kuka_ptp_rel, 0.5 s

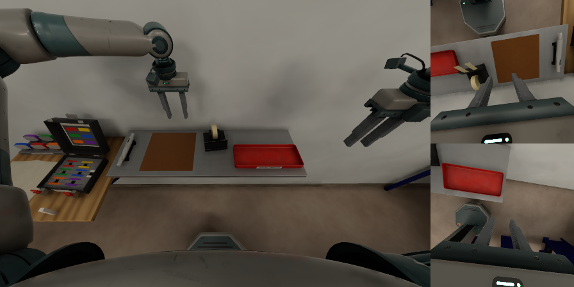R joints -11 111 17 127 -70 82 -139, 410 -442 1164, 0 0 -100, 0 -100 0, 42. L joints 109 34 -106 104 104 -81 67, 589 154 1118, 0 0 -100, 0 100 0, 55. Torso joints 790. Base. Head 0 52. Camera 131 -1 1509, 62 0 -79, 0 -100 0

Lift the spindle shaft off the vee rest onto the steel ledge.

R: PTP_REL {A1 -0.16, A2 0.08, A3 0.07, A4 -0.05, A5 0.01, A6 -0.11, A7 -0.01}
L: PTP_REL {A1 -2.28, A2 12.10, A3 -3.38, A4 2.08, A5 -5.01, A6 1.48, A7 -9.43}
